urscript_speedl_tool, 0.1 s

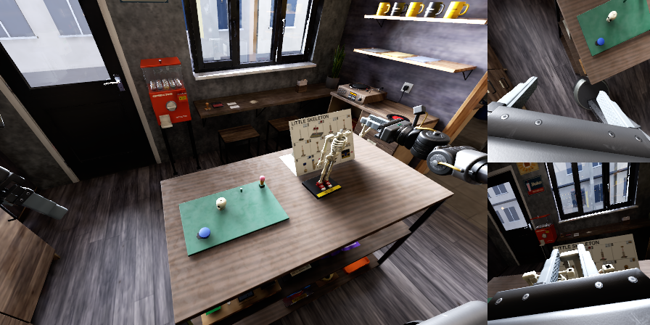R 480 341 682, -45 3 89, 89 -2 45, 33. L -395 288 229, 7 96 26, 97 0 -26, 110. Base. Camera 731, 0 63 78, 100 0 0

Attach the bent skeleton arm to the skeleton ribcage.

speedl(in_tool([-0.068, -0.011, 0.072, 0.03, 0.08, 0.06]), a=5) # right
rq_move(255) # right
speedl(in_tool([0.000, 0.000, 0.000, 0.00, 0.00, 0.00]), a=5) # left
rq_move(0) # left
set_base([0.000, 0.000, 0.00])
